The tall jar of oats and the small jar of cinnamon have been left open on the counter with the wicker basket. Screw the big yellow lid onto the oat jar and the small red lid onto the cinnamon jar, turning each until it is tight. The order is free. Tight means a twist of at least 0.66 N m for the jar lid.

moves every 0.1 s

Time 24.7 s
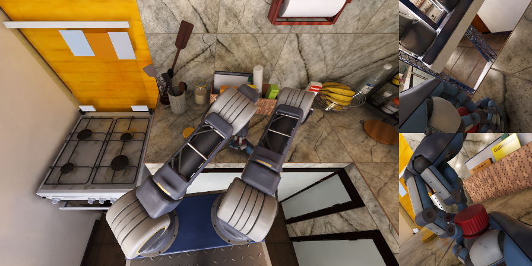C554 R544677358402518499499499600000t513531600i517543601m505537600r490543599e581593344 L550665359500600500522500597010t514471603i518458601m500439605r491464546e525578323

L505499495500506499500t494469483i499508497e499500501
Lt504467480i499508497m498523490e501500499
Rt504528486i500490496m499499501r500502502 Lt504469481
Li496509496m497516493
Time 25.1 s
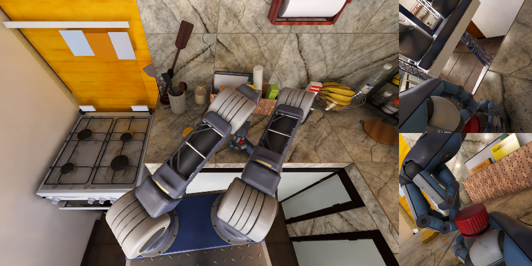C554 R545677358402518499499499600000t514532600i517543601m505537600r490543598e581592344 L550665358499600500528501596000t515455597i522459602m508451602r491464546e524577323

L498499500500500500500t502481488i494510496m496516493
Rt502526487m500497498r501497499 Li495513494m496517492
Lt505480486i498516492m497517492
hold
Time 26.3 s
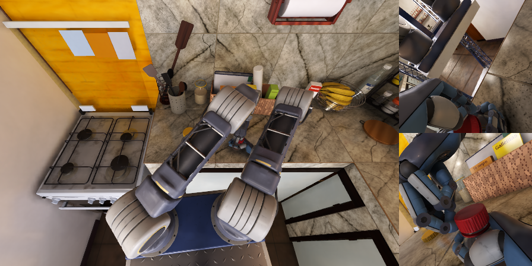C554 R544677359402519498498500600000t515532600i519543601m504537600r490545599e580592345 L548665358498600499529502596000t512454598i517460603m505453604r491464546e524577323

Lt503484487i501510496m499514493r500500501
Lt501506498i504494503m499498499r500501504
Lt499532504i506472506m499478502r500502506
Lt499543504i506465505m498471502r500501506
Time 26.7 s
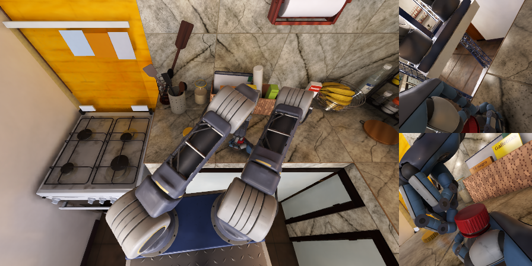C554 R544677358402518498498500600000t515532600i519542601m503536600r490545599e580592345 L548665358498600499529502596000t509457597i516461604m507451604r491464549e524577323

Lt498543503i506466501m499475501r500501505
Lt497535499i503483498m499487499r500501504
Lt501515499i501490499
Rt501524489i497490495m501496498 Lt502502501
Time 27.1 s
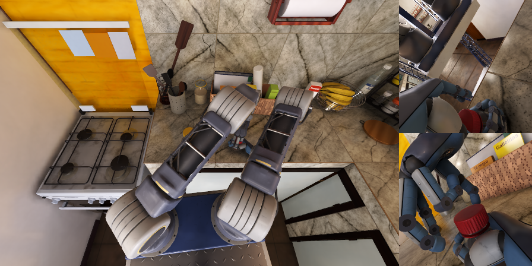C554 R543677358402519498498500600000t514532600i519542601m503536600r490545599e580592345 L549665358499600499529501596067t510504601i522426608m505423606r491466555e524577323

Lt502495502i499496499
Lt501494502i499498499
Ri501491497m500498499 Li499499499
Lt501498501i500498498
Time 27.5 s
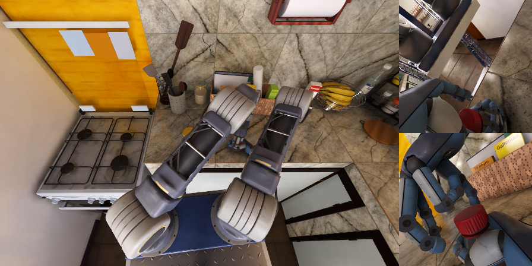C554 R543677358402519498498500600000t514532600i516543601m504536599r490544599e580592345 L549665358499600499528501596062t511499603i521426608m505423606r491466556e524577323

Li500497498
Ri499489495m501496498
Lt501500501i499499498
hold
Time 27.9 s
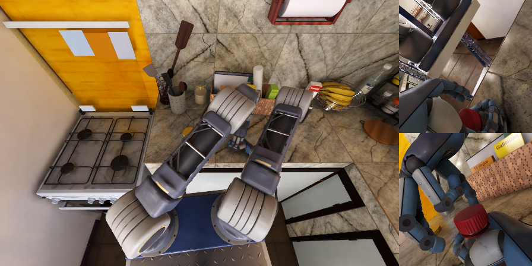C554 R543677358402519498498500600000t514532600i519542601m504536600r490544599e580592345 L549665358499600499528501596063t512498604i521423606m505423606r491466556e524577323

hold
Rt501525489i497490495m500498499r500497499
hold
Rm501497498
Rm501496497
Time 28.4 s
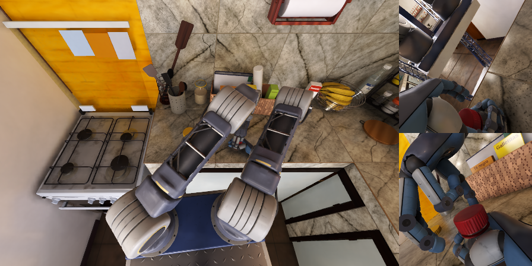C554 R543677358402519498498500600000t513531600i520541600m503536600r490544599e580592345 L549665358499600499528501596062t513498604i520424605m505423606r491466556e524577323

L503499499501496499500
L509499498501491498500e494498505
Rm500498499r501496499 L512499498501486498500e491498507
L509499499501482499500
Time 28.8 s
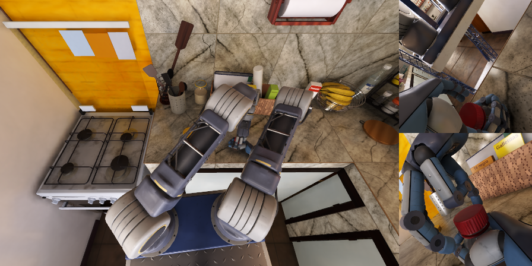C554 R543677358402519498498500600000t513531600i520541600m504536599r490544599e580592345 L552665358500600500516500599062t513498604i520424605m505423606r491466556e522577325

L507499500500481500500
L506498500500481500500
L504499499500478500500
L501499499500473500500
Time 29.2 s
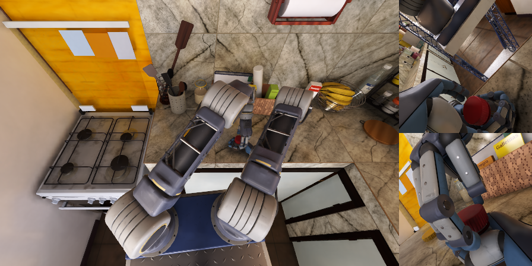C554 R543677358402519498498500600000t513531600i520541600m504536599r491544599e580592345 L555665358500600500486500599062t513498604i520424605m505423606r491466556e519574326

L500499499500466499500e490483498
Rt502526488i496490495m500498499r500495498 L500499499500459499500
L500499498500455500500
L500499499500453500500
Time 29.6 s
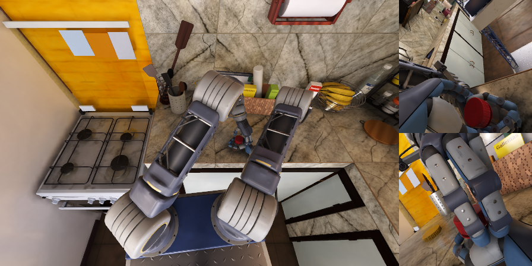C554 R543677358402519498498500600000t513531600i519541600m504536599r490544599e580592345 L555665358500600500433500574062t513498604i520424605m505423606r491466556e514565324

Ri498491496m501496497r500496498 L500499499500453500500e490474487
L500499499501453500500
Rt503525488i499492497m501495497 L500499499501455500500t500495500i500505500m500505500
Ri501495499m500497498 L500499500500458499500e494482486
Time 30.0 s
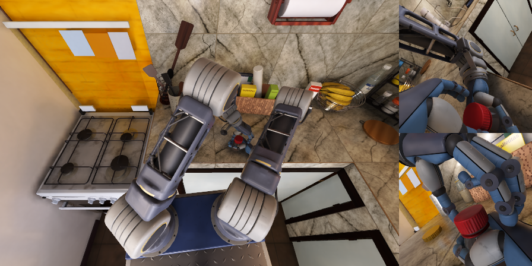C554 R543677358402519498498500600000t513531600i516542600m504535598r490543598e580592345 L556665358500600500401500513061t513498605i520424605m505423606r491466556e510555319

L500499500500464499500
Ri500491496m500500501 L500498499501471500500t500491500i500504500m500503499r500500499
Rm499504503 L501498498501481500500t501481499i500508500m500507499r500500497
L501499498500492500500t500499500i500499500m501501500r501500500
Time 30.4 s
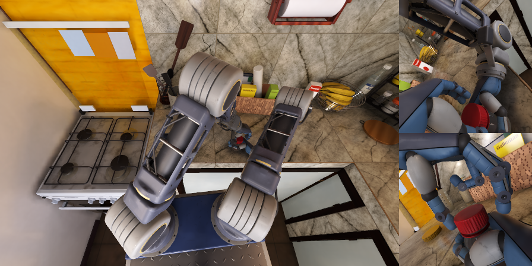C554 R543677358402519498498500600000t514532600i519543601m504537600r490543598e580592345 L556665358500600500405500470048t511491605i520431605m505429605r491466555e509550314

Rt501524489i498489495m500498499 L501499499500498500500t501502500i500497500r500500501
Rm501493496 Lt502504500
L501499500t502502500
Ri499491496m500496497 Lt502501500
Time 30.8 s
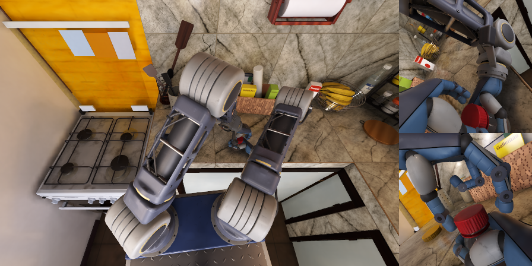C554 R543677358402519498498500600000t514532600i517542600m504536600r490543598e580592345 L556665358499600500405500468053t512494604i520428605m506429605r491466555e509550314

Ri500492497m501496497
Rm500497498 L500499499
Rm500501501 Lt501499500
Ri499490496m500499500 L500499499
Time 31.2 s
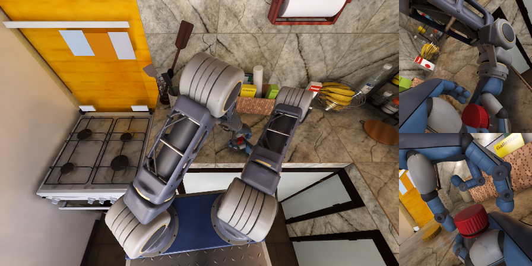C554 R543677358402519498498500600000t514532600i518543601m505536600r490543598e580592345 L556665358500600500405500468054t513495604i520428605m506429605r491466556e509550314

Ri498489495m499501501 Lt501498500
Rm500499499
Ri497488494m500497498 Lt500497500
Ri496488493m500495496 L497499499
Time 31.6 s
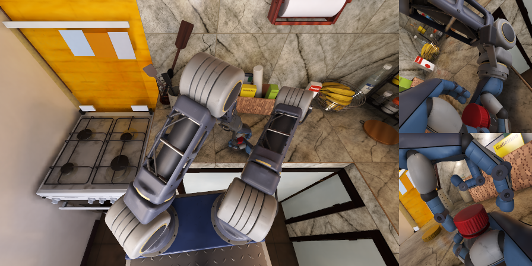C554 R543677358402519498498500600000t514532600i520541600m504537600r490543598e580592345 L556665358500600500405500468053t514494604i520428605m506429605r491466556e509550314

Ri496488494m500497498 L495499498t499498500i500501500
Ri499491496m500497498r501496498 L494499497t500490500i500505500m500505499r500500499
Ri500494498m500500501 L495499498t501479498i499511500m499511498r500500498
Ri498491497 Lt502469493i499517498m499516496r500500497
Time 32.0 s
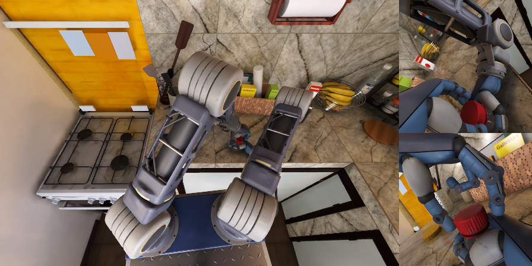C554 R543677358402519498498500600000t514532600i519541600m504536599r490543598e580592345 L554665358500600500405500468045t513489605i520431605m506431605r491466555e509550314

Ri497489495m499502502r500497499 L498499499t499504500i500499500m500498501r500500501
Ri499490495m500499499 Lt499508500i501494500m500495501
Ri501494498m500497498 Lt500496500i500502500m500501501
Ri501493498m500495497 Lt502475494i499514498m500512497r500500499
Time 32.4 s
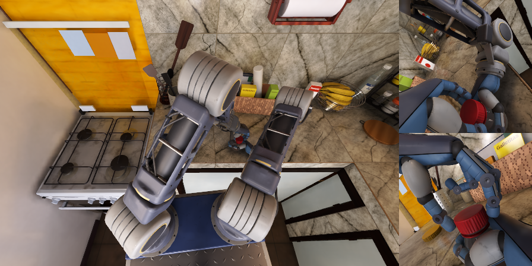C554 R543677358402519498498500600000t514532600i517542600m504537600r490543598e580592345 L554665358500600500405500468042t513488604i520433605m505432605r491466555e509550314

Ri499491497m500498499 Lt504460485i498522495m500520494r500500497
Lt505459482i498521494m499520493
Ri499489495m500500501 L500498499500501500500t505459481i498521493m499521492r500500498
Rt501524490i500490496m499500500 L501498499500507500500i498522493r500500498
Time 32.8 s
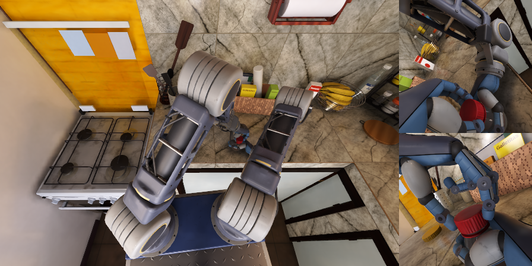C554 R543677358402519498498500600000t514532600i516544601m505537600r490543598e580592345 L553665358499600500405499469032t513482604i520439605m504436605r491466553e509550314

L501499499500513499500r500500498
Ri501493498m500498498 L500499499500515499500r500500498
Ri500491496m501494496 L500499498500516500500
L500499498500515500500i498521494r500499498
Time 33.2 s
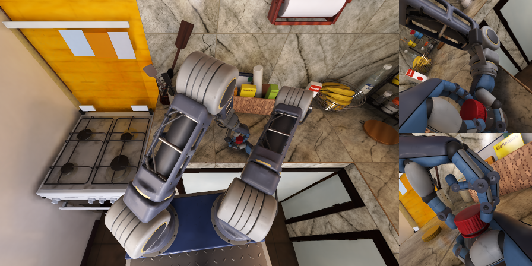C554 R543677358402519498498500600000t513532600i516544602m504536600r490543598e580592345 L554665358500600500401500489031t515482605i520439605m504438605r491466550e508551317

Ri501490496m500497499 L500499498500512500500
Rt502524489m500497498 L500499498500507500500
Rm501496497 Lt498459480m501518493r500499498
Ri499489495
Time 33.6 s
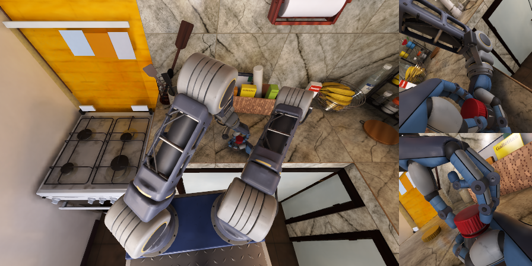C554 R543677358402519499499499600000t514532600i518543601m504535599r490543598e580592345 L553665358499600500400499500031t518482604i520438605m504438605r491465549e508553318

Rt501524489i499488495m500499500
Ri500490496m500497499 L500499497500502500500t496460481i498522493r500499499
Ri502494499m500497498 L501499497500507500500
Ri501493498m500498499 L501499498500513500500
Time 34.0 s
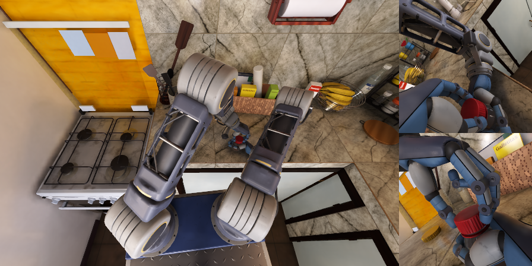C554 R543677358402519499499499600000t514532600i517544601m504535599r490543598e580592345 L554665358499600500400499503031t518482604i520439605m505438605r491464547e508553318

Ri500489495m500501501 L500499498500516499500
L500499497500516499500t494460480
Ri499487494m500499499 L500499497500516500500
Ri496486493m500498498r500497499 L500499498500515500500t491460480
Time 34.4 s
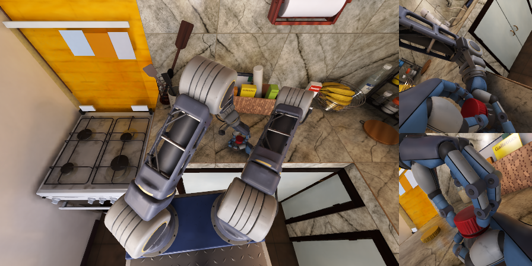C554 R543677358402519500500500600000t514532600i521542601m504537600r490543598e580592345 L554665358500600501402500521029t521481604i521439605m504439605r491464547e508555320

hold
Ri498489495m500499500 L500499498500504500500t488461481
Ri499491496m500500501 L500499498500503500500
Ri500492497 Lt487461480
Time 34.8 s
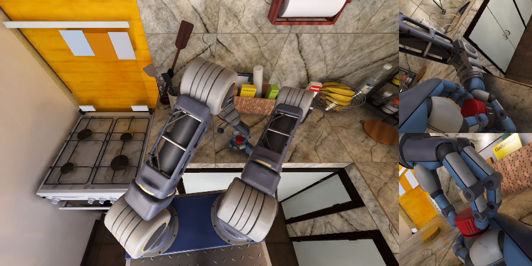C554 R543677358402519500500499600000t513532600i516543600m504536600r490543598e580592345 L554665358500600501405500530029t522481604i521440605m504439605r491464547e509556321

Ri500493498m500499500
Ri499490496m500498499 L500499498500506500500
L500499498500509500500
L500499498500510500500e505505501
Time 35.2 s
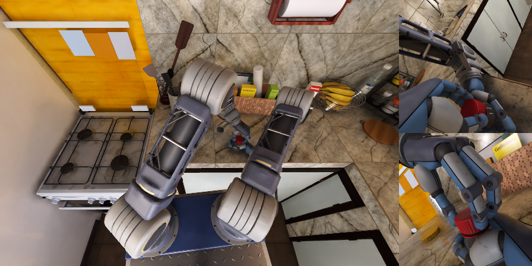C554 R543677358402519501500500600000t514532600i519543601m505537601r490543598e580592345 L554665358500600500406500535028t522480604i521440605m503439605r491464547e509557321

Ri498487494m499499499 L499499498500510500500
hold
hold
Ri500493497m500495496
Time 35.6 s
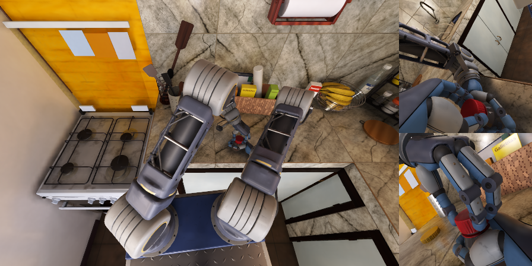C554 R543677358402519501501499600000t514532600i516543601m504537600r490542598e580592345 L554665358500600500409500541028t523480604i521440605m503439605r491464547e510558322

Ri501494498m501494496
L500499498500501500500
Ri501490497m500499500 L501498501501491500500t489463481i498515495m501519492
Rt500518493i500491497m500499500 L501499501500481500500t494469487i498510496m501516494
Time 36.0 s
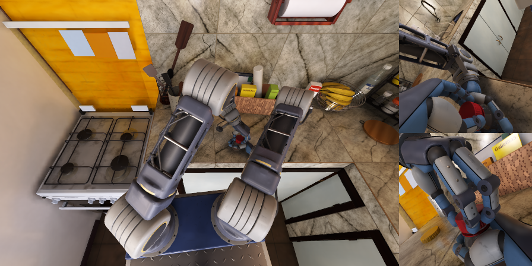C554 R544677359402519500500500600000t514532600i516545601m504535598r490542598e580592345 L553665357500600500408500539026t518479604i521444604m504438605r491464547e509557321

Rt500506498i500497499m500499500r500499500 L501499501500477500500t497490498i499503499m501506499
Rt500499500i499501500m500500499r500501500 L500498501501479500500t503501500i499498500m499500500
Rt500498500i500503500m500502500r500503500 L500499501501487500500t504503500i500496501m499498500
Rt500497500i499504500m500505500r500505500 Lt503503499i500495500m499496499
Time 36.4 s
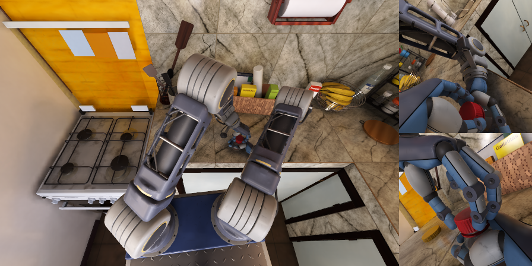C554 R543677358402519498498500600001t515528601i516547602m504537599r490544598e580592345 L554665357500600500400500509032t517483604i521442605m504436605r491464547e507553319

Rt499482502i500521502m499528504r498524503 L499499501500498500500t499517500i500482501m500483500r500501504
Rt498467502i500536502m500545504r499535503 Lt495510500i499489500m500492500
Rt498465501i502538500m501536504r500526503 Lt493514499i499490500m501493500r500501504
Rt499483501i502518500m501521502r501516500 Lt496504500m501502500r500501504
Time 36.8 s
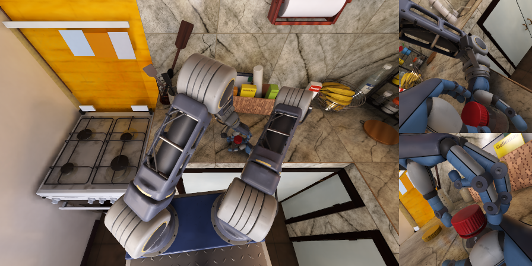C554 R543677358402519498498500600052t513507604i516574605m503569604r489570602e580592345 L554665358500600500400500508055t516494604i521428605m504425605r491465550e507553319

Rt500498500i501500500m500505501r501506500 Lt498500500r500501504
Rt500505501 L500499499500497500500t500503501i499493500m500495500r500501504e503500498
Ri500495501 L500498499500484500500t500512499i499484499m500484500e501494493
L500497499501470499500t500513499m500485500
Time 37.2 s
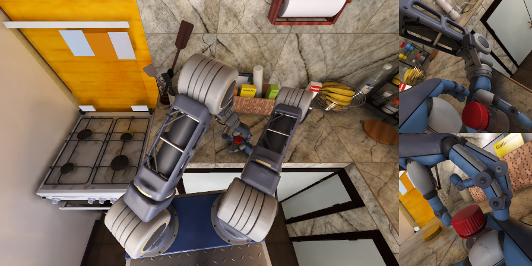C554 R543677358402519498498500600070t513498604i517581605m503580605r490580602e580592345 L554665358500600500400500503063t513499604i520423605m505423605r491466555e508552317

L500497499501466499500i500491499
L498495499500468500500
L499484500499476500500
L497471503500483500500
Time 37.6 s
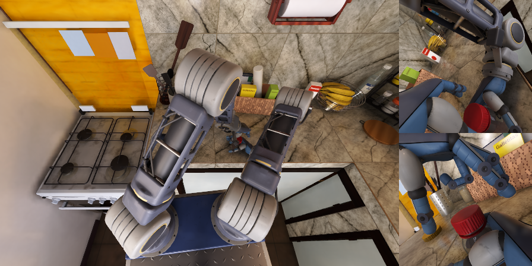C554 R543677358402518498498500600068t513499605i517580605m503580605r490580602e580592345 L554663358500600500410500457081t513510603i520410604m505411605r491466555e507547311

L492462511500484500500
L487459519500483500500
L483465527500484500500
L482474531501486500500e480494503
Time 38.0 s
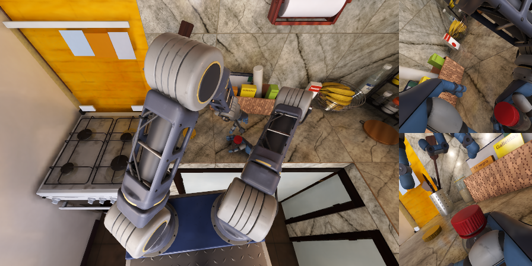C554 R543677358402518498498500600068t513499605i517579605m503580605r490580602e580592345 L549646366500600499425500434081t513510603i520411604m505411605r491466555e496538308

L480481536501486499500e502499497
L478485540500485499500e515504497
L474488545500485500500e516508503
L473489547500485500500
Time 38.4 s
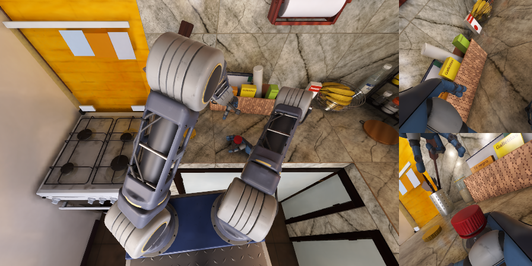C554 R543677358402518498498500600068t513499605i517579605m503580605r490580602e580592345 L539640384500600500441500420081t513510603i520411604m505411605r491466555e499540307

R503499499 L473490548501485500500
R509498499 L474490547501484500500
R516497499 L474491547500484499500
R522497500 L474492547500485499500
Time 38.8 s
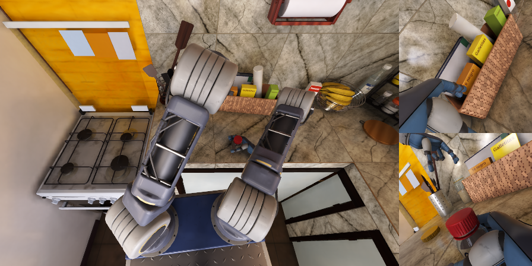C554 R546677358402519498498500600068t513499605i517579605m503580605r490580602e582592344 L529636403500600501458501409081t513510603i520411604m505411605r491466555e506547313

R526497500 L473494548501485500500
R528496499 L474497548501486500500e511535527
R528496499 L475500549500487500500
R527496500 L475502549500487500500
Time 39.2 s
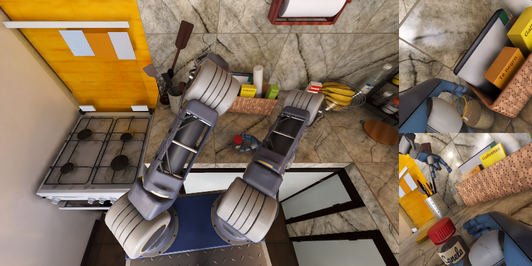C554 R559676358402519498498500600068t513499605i517579605m503580605r490580602e586592340 L517635427500600500481500402081t513510603i520411604m505411605r491466555e510562325

R526497500 L476504547500487500500
R522497499 L479504542500489500500
R516498499 L484503533500491500500
R507498499 L489501523501494500500
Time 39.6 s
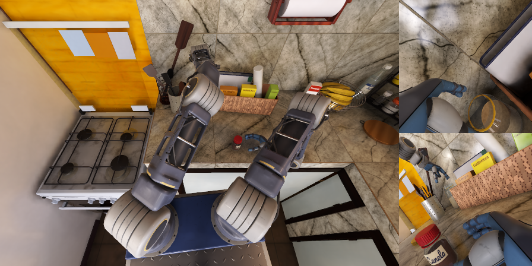C554 R568675359402519498498500600068t513499605i517579605m503580605r490580602e590593338 L508637445500600499498499400081t513510603i520411604m505411605r491466555e504580339

L493501513501496500500
L496499505
hold
hold
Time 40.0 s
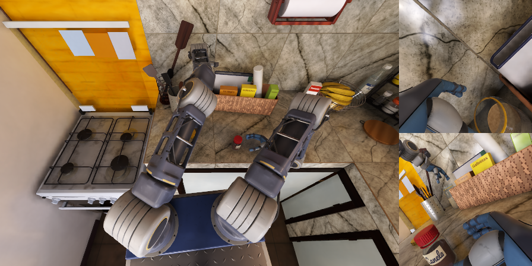C554 R569675359402518498498500600068t513499605i517579605m503580605r490580602e590592337 L506637449500600500501500400081t513510603i520411604m505411605r491466555e501585342

L500499499
hold
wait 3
L499499497
hold
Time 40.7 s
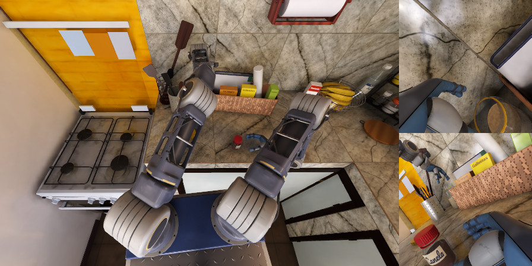C554 R569675359402518498498500600068t513499605i517579605m503580605r490580602e590592337 L506637449500600500501500400081t513510603i520411604m505411605r491466555e502585342

hold
hold
L500505500
L501512501
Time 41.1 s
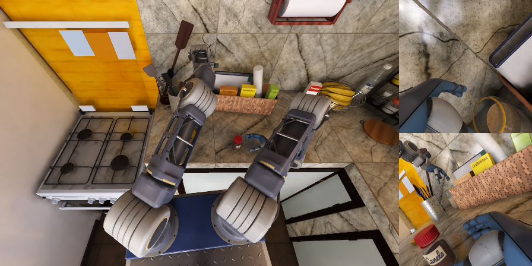C554 R569675359402518498498500600068t513499605i517579605m503580605r490580602e590593337 L506639449500600500501500400081t513510603i520411604m505411605r491466555e502585342

L500516501
R500499499 L500516500t500491501i500505501m500505500
L499514499
L499512499t500492501i500506501m500505500
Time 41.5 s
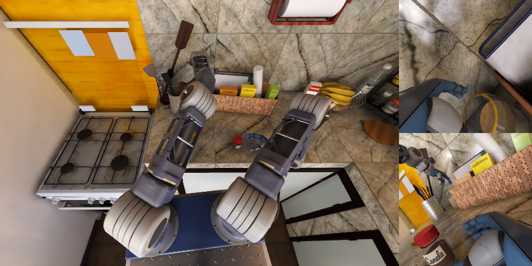C554 R569675359402519498498500600068t513499605i517579605m503580605r490580602e590593337 L506646450500600500501500400075t513503604i520416605m505415605r491466555e502589343

L499506499t500494500i500505500m500505500
Lt500494500i500505500m500505500
Li500504500m500505500
Lt500494500i500504500m500505500
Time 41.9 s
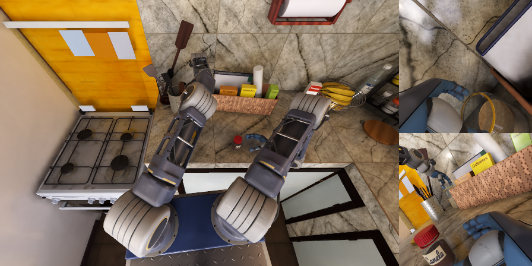C554 R569675359402518498498500600068t513499605i517579605m503580605r490580602e590593337 L506647450500600500501500400064t513497604i520421605m505420605r491466555e502589343

Lt500498500i500504500m500505500
Lt500499500i500504500m500501500
R501499500t500490498i500510498m500511499r500509500 Lt501484500i500506501m500507500r500500499
R505498503t500482494i500521492m500521493r500517496 Lt502466495i499514500m500514498r500500497
R509497506500499500500t500481492m500518494 Lt504453487i499522499m500522496
